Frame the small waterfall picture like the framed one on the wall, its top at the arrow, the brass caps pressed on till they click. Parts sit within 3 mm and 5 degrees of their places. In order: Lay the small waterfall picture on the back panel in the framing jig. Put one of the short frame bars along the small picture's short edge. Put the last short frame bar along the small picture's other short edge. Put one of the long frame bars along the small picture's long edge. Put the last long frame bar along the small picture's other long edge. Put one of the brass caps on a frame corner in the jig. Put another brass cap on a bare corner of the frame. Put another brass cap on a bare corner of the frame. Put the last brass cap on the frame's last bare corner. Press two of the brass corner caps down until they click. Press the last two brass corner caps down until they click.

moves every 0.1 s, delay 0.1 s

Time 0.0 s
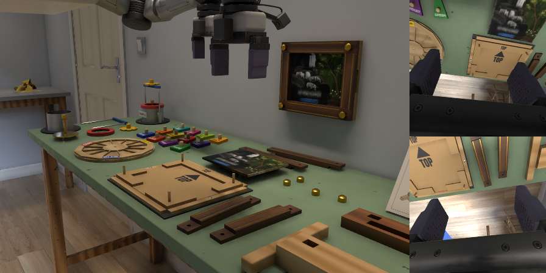C513 R517512425500600500561500421094e515446346 L504506516500600500561500421094e445469571

hold
B500496504
B500487513
B500474526
B499461538
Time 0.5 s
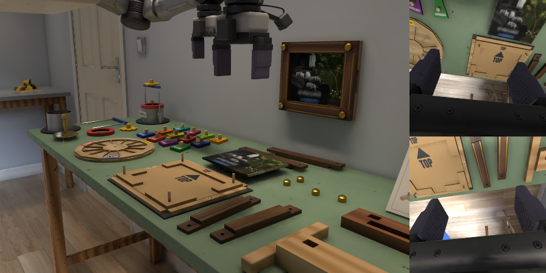C513 R519513425500600500563500422094e518446346 L504507516500600500563500422094e444469570

B498450549
B496442556
B493438561
B491437563
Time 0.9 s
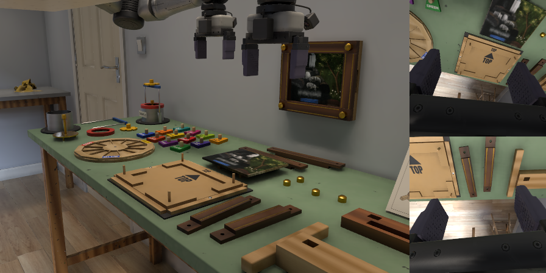C513 R536512424500600500574500432094e543447346 L508506511500600500574500432094e440469558

B488439562
B486444557
B486452549
B487462540
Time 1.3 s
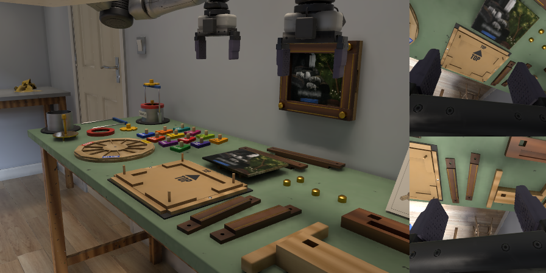C513 R552512423500600500584500446094e575447348 L509507504500600500584500446094e435469538

B489474528
B494486515
hold
hold
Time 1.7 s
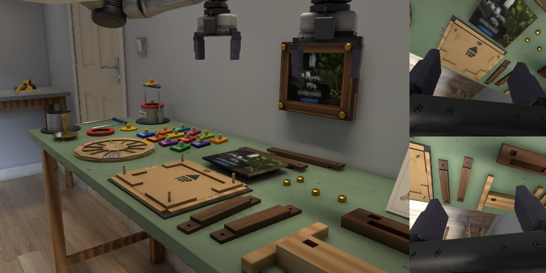C513 R558512423500600500588500453094e588446350 L509507500500600500588500453094e432469527

hold
hold
hold
hold
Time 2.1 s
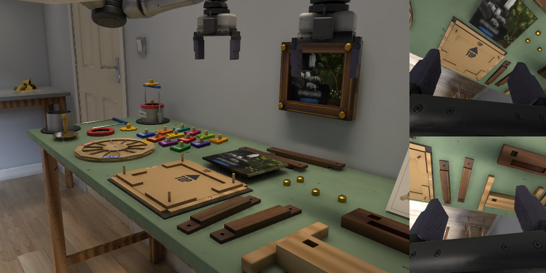C513 R557512423500600500588500453094e588446350 L509506501500600500588500453094e432469527

hold
R498505504500501500460 L499505500500501500460
R495511509500503500460 L498513501500503500460
R489522516500506500460 L496525503500506500460
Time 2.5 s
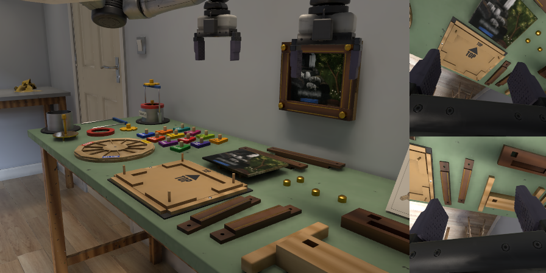C513 R557514424500600500587500452094e588449350 L509508501500600500588500452094e432470527

R485531523500508500500 L495534504500508500500
R483537528500510500460 L493541505500510500460
R482538530500511500460 L493545505500511500460
R482539530500511500460 L494547504500512500460
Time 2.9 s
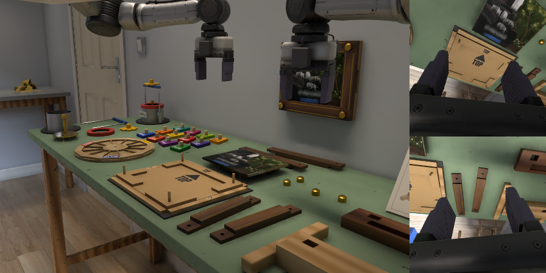C513 R551527434500600500580500441066e581479356 L506523503500600500581500441070e429475526

R482539530500511500460 L494548504500512500460e493516494
R483539530500511500460 L493547505500512500460e493515494
R483539530500510500460 L493546506500511499460e494515493
R483539529500510500465 L494545505500511499461e496515492
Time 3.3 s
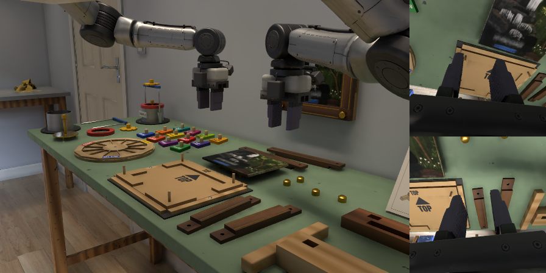C513 R544544447500600500570500428030e571500369 L504544505500600500569500427034e426483523

R484538527500510500500 L495541504500510500500
R488534520501508499500 L496535502500507500500
R493529512501504499500 L498529501
R497523504500502500500 L500522499
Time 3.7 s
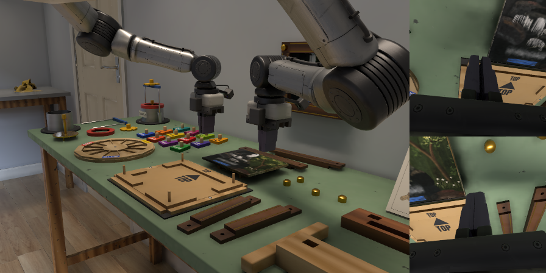C513 R538560457500600500560500420000e560512378 L501560506500600499559500420000e425489519

R500517500 L501514499
R500509499 L501507500
R500503500
hold
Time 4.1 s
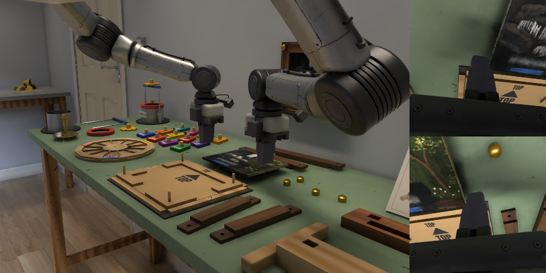C513 R537566458500600500559500419000e557514379 L502566506500600499560500420000e425492517

hold
R504503504 L504503503
R509507508 L510507506
R515511513 L517511510
R518514516501499500500 L522514511
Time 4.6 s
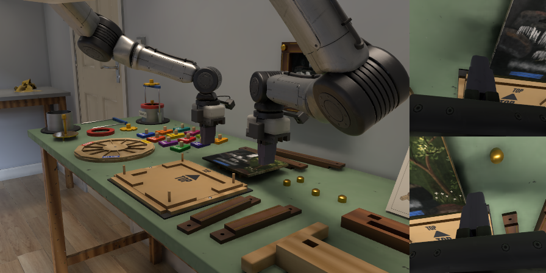C513 R539567460500600499559500419000e557515381 L503567507500600499560500420000e427493516

R516516516 L519517509
R510516512 L514516506501500500500
R503512509 L509511501
R498506507 L506506496
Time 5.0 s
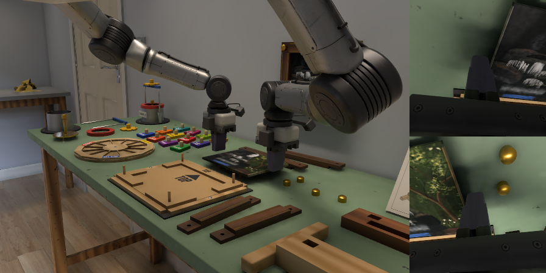C513 R545574466500600500560500420000e557515386 L511574511500600499560500420000e437495510

R496502507 L505502494
R496500506 L504501495
R497500504 L503500496
hold
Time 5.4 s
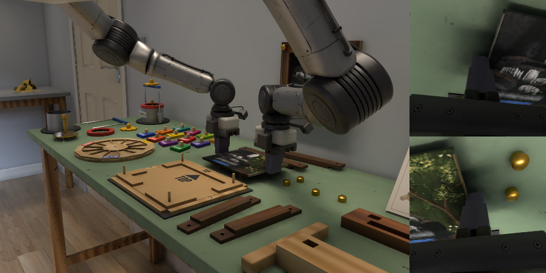C513 R545575468500600500560500420000e555516388 L513575510499600500560501420000e439495507

hold
R497495503 L503495496
R497488503 L502488496e498494507
R496479502 L501479495e494490513
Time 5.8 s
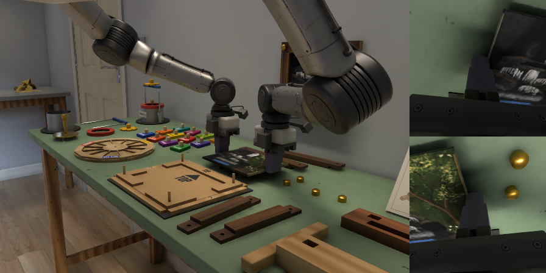C513 R544574468501600499560499420000e555516389 L513574510499600501560501420000e439495508

R492474499 L497474492
R480480490 L485480483
R467490481 L472490474
R457497475e491504482 L462498468
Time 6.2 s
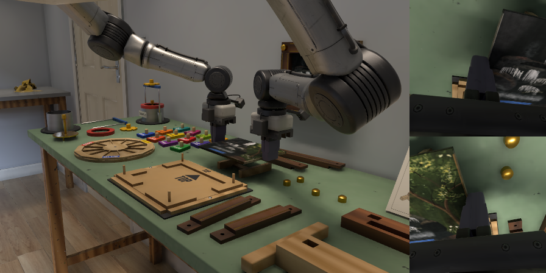C513 R540566465501600500560499420000e557516386 L509566507499600501560501420000e434492514

R456499473 L460500467
R457499474501499501500 L462499467
R456499473 L461499466e468506504
R455499473 L459499466498499499500e469505503
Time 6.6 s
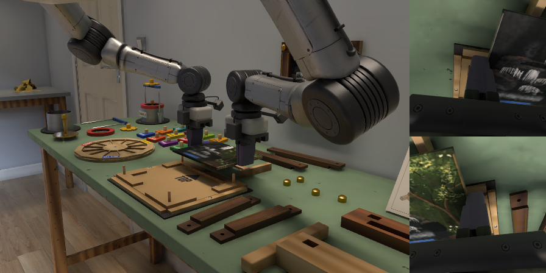C513 R523566453501600499560499420000e552518378 L491566494499600501560502420000e419495517

R456499474 L460499467
R459499475501499501500 L463500469
R462501477 L467501471
R473508485 L477509479
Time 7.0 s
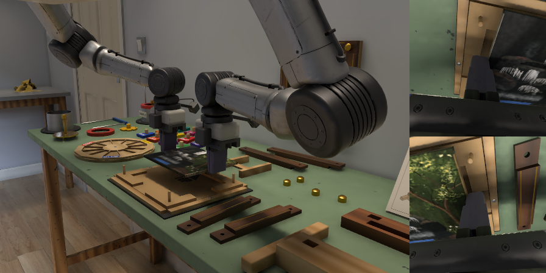C513 R506566441501600500561499420000e545520370 L474566482500600501561501420000e406497518

R485515493 L489516487
R494516500 L498517493
R497513501 L502513495
R497507502 L502507496
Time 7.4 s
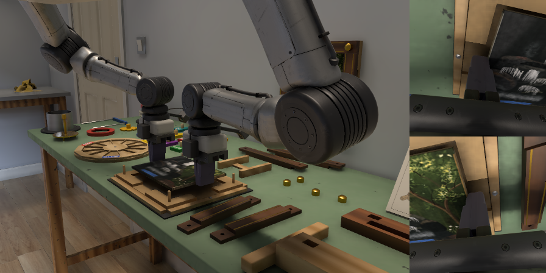C513 R501572437501600499561499420000e541522367 L469572479500600501561501421000e401500515

hold
L502499497
R498499503
hold
hold
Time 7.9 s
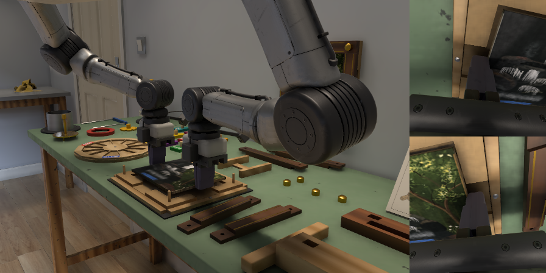C513 R501574437501600499561499421000e540522366 L469574479499600501561501420000e401501514

R498499503499499502500 L502500497498500500500
R497499502498499502500 L501501496496499501500
R497498502498499503500 L501501496495499501500
R497498502498500503500 L500502495e502499501
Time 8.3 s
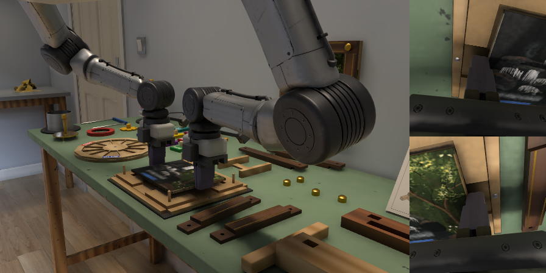C513 R501574437500600497561498421000e540522367 L469574478498600498561500421000e401501514

R497500502 L501502495497500500500
R497501503500500501500 L502501496
R497501503 L502501497
R497501503 L502502497
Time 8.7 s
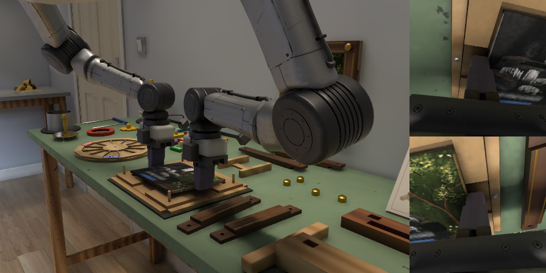C513 R500574437498600494561496421000e540522368 L468575478497600496561499421000e401501514

R498501504 L503501498
L503500499
R499499505 L504499499
R498500505 L503499499
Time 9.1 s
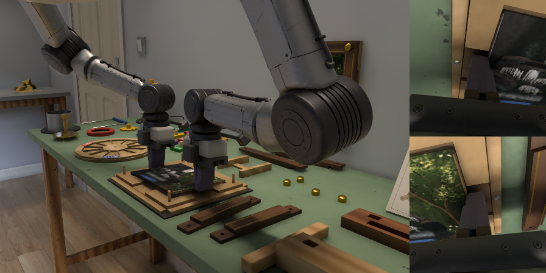C513 R501575437498600494561496421000e540523368 L468576478497600496561499421000e401501514

R498501504503499500500 L503499498500500498500
R498502503504499500500 L503499498502500498500
R498503502504500499500e502498499 L502500496503500498500
R497503502504500499500 L502500497502500497500
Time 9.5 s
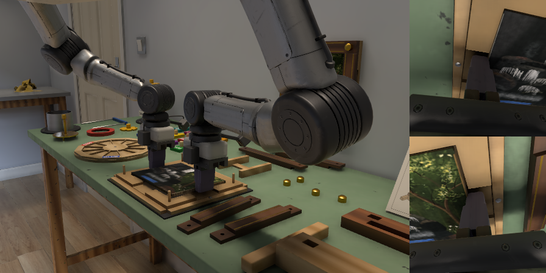C513 R501576438499600496562498421000e540523368 L469576479498600499561500421000e401501514

R497502503 L502501497
R497502503502500501500 L502502497500500499500
R498502502 L502502496
R498502502 L503502496
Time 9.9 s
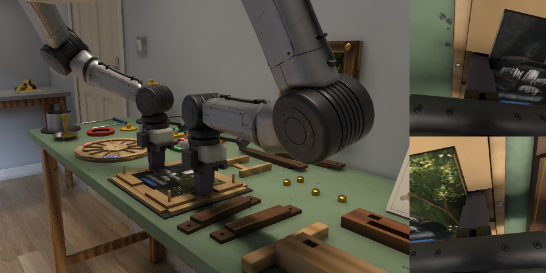C513 R501577438501600499561499421000e540522368 L469577479499600501562502421000e401502513

hold
hold
R499500500 L501500498
R500499499 L500499499
R501499497 L498499501
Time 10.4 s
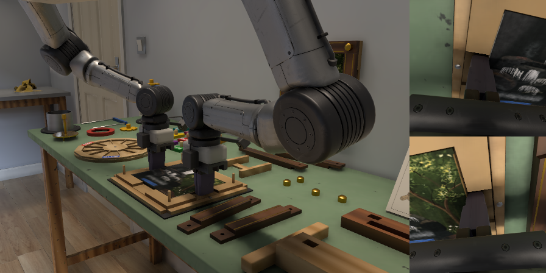C513 R501577438500600500561499421000e540522368 L469577479499600501561501421000e401502513

R502499496 L497499503
R502499497
hold
hold
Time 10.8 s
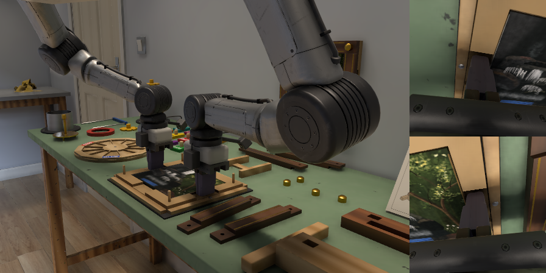C513 R501577437500600500562500421000e541521366 L468577480500600500561500421000e400501514

hold
R500493500 L500492500
R501484499500500500540 L499483500
R504473497500500500540 L495471503500499500500
R510468492500500500540 L487465506500497500500e484483514
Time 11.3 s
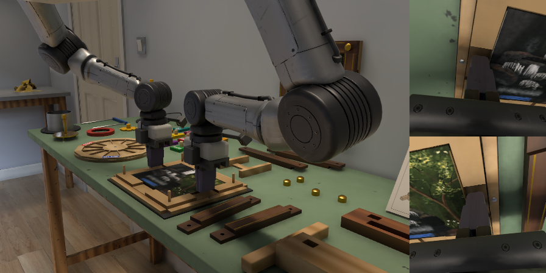C513 R502574437500600500562500421000e542521366 L468574480500600500561500421000e399500515

R522476480500501500540 L471472513500492500500e468482512
R533489468500501500537 L457484519500486500500e451483507
R539497461500501500500 L449492520499483500500e442482502
R540500461500502499500 L448494521499484500500e442479498
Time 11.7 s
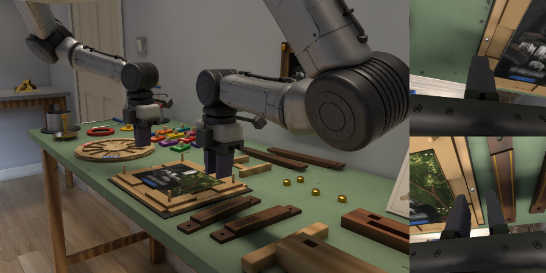C513 R510564429500600500561500421029e550513358 L457562485500600500570500429000e386493519

R540502464 L449494523500485500500e445477495
R536505467500501500500 L453494521500486500500
R525513476 L465496515500489500500
R514521486 L478497509500493501500
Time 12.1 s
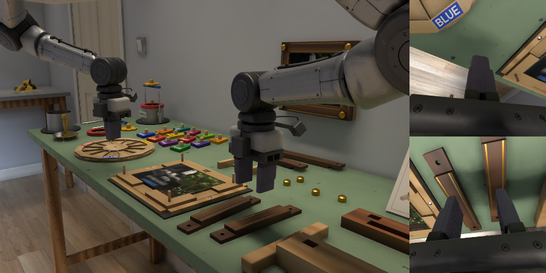C513 R527565413500600500559500420048e564495344 L435559494501600500585499447000e362484517

R506523495 L489499505500497501500
R502519498 L496500502500499500500
R500510499
R500503500
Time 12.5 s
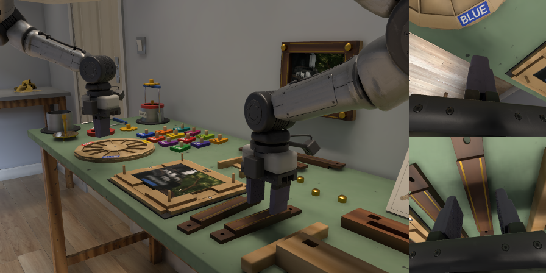C513 R531573410500600500559500419048e563494343 L429559497500600500588500452000e356481516

hold
hold
R500505500500501500500
R500509500
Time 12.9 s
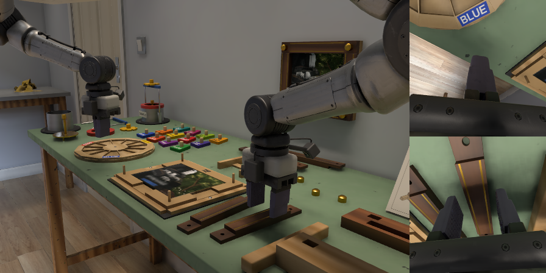C513 R531574410500600500559500419048e563494343 L429559497500600500588500452000e356481516

R500511500
R500510501499501500472
R500507501
R500503500
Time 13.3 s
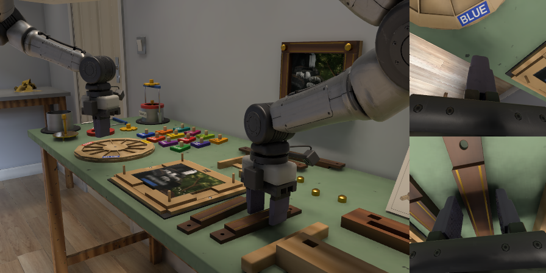C513 R531578410500600500558500419048e561496343 L429559496500600500588500452000e356481516

R500501500
hold
hold
hold
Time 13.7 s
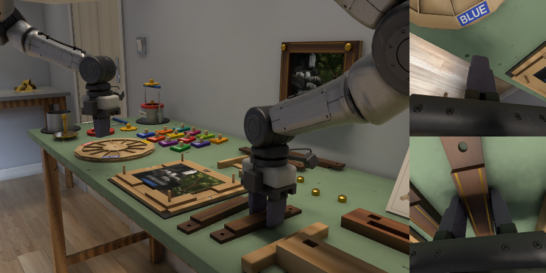C513 R531579410500600499558500418032e561497343 L429559496500600500588500452000e356481516

hold
hold
R500493500
R500485500
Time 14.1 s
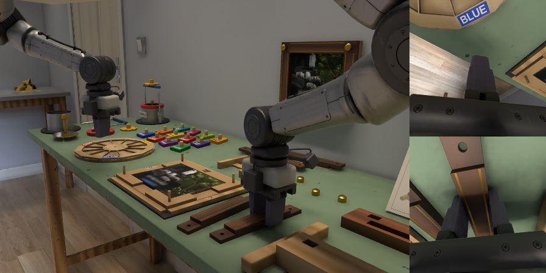C513 R530579410500600499558500418031e561497343 L429559497500600500588500452000e356481516

R499473501e511488500
R496466505
R485472516500499500500
R472484528500498500500
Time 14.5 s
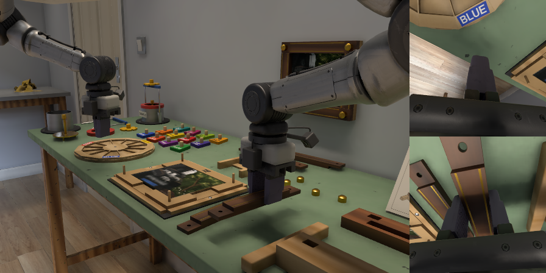C513 R529567411500600500558500419031e564493343 L429559496500600500588500452000e356481516

R465495534500498500500
R466500533500498500500
R476502524500498500500
R485502515
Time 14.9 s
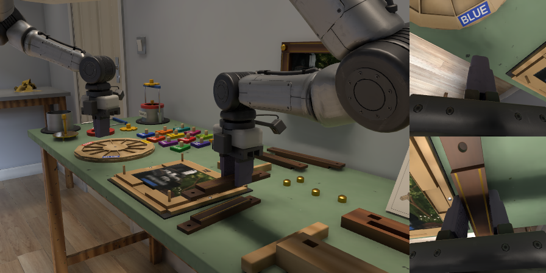C513 R515565425500600500560500420031e555507352 L429559497500600500588500452000e356481516

R494501507
R498500502
hold
hold
R497501504
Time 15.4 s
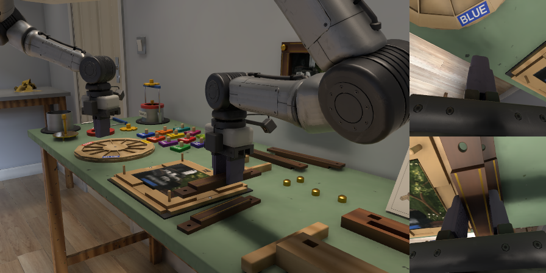C513 R513566427500600500561500421031e552512356 L429559497500600500588500452000e356481516

R493501510
R487502518
R483503523
R483503522e487515524
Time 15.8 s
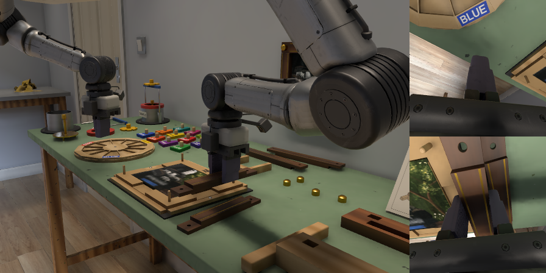C513 R510566431500600500561500421031e549515360 L429559496500600500588500452000e356481516

R487502519
R493504511
R497506504
R499506500
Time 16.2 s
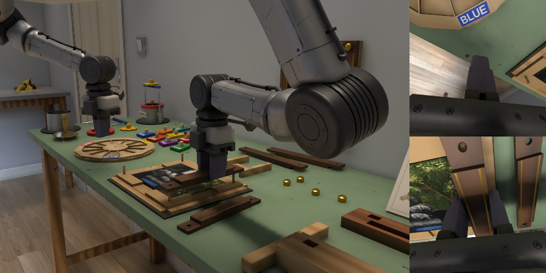C513 R505568439500600500561500421031e544520368 L429559497500600500588500452000e356481516

R500505500
hold
R500502499
hold
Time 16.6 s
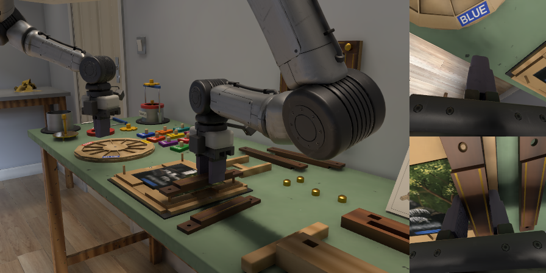C513 R504570439500600500561500421031e543521368 L429559497500600500588500452000e356481516

hold
R501502500
R501504500
R500507500
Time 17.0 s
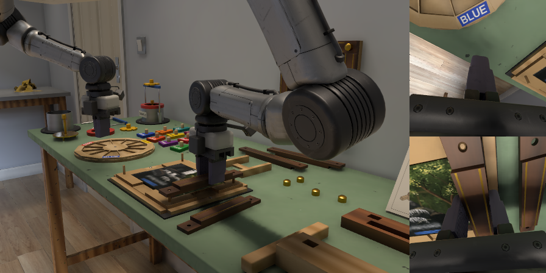C513 R504570439500600500561500420031e543521368 L429559497500600500588500452000e356481516

R500509499500499500500
R500509499
R501506499500499500517
R501503499
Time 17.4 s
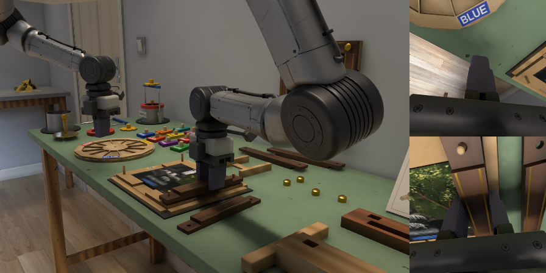C513 R504574439500600500561500421031e543521368 L429559497500600500588500452000e356481516

hold
hold
R500500500
hold
